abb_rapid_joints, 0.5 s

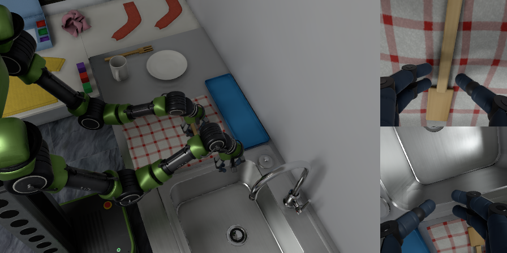R joints -1 30 91 -8 -81 -169, 686 -219 99, 0 1 -100, -98 18 0, 21, tips 0 -20 145, 12 19 146, -12 19 146. L joints -23 24 87 -16 -72 -158, 640 22 28, 3 0 -100, 100 0 3, 31, tips 0 25 145, 12 -24 146, -12 -24 147. Torso joints 659. Base. Camera 335 -793 1334, 18 53 -83, 94 -34 -1
T_ROB_R: MoveAbsJ [-1.5,29.6,90.8,-7.5,-80.7,-169.4], vmax, fine, tool0;
T_ROB_R: g_MoveTo 21.4;
T_ROB_R: Set_thumb [0.0,-19.7,145.3];
T_ROB_R: Set_index [11.5,18.8,146.1];
T_ROB_R: Set_middle [-11.5,18.8,146.1];
T_ROB_L: MoveAbsJ [-22.5,23.8,87.2,-15.8,-72.1,-157.7], vmax, fine, tool0;
T_ROB_L: g_MoveTo 31.2;
T_ROB_L: Set_thumb [0.0,24.5,145.1];
T_ROB_L: Set_index [11.5,-23.9,146.3];
T_ROB_L: Set_middle [-11.5,-23.6,146.5];
Set_torso [659.5];
Set_base [0.0,0.0,0.0];

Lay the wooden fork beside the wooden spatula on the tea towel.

T_ROB_R: g_MoveTo 21.8;
T_ROB_R: Set_thumb [0.0,-20.0,145.4];
T_ROB_R: Set_index [11.5,19.1,146.2];
T_ROB_R: Set_middle [-11.5,19.1,146.2];
T_ROB_L: MoveAbsJ [-15.1,18.6,98.5,-19.2,-80.2,-153.5], vmax, fine, tool0;
T_ROB_L: g_MoveTo 31.4;
T_ROB_L: Set_thumb [0.0,23.8,145.0];
T_ROB_L: Set_index [11.5,-23.4,146.2];
T_ROB_L: Set_middle [-11.5,-23.4,146.4];
Set_base [0.0,-0.1,0.0];
